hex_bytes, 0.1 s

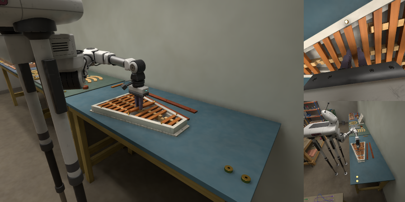R -74 403 880, 0 100 0, -75 0 66, 18. Base. Camera 468, 0 39 92, 100 1 0

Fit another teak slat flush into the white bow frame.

8078038148067F480EFFF800800800
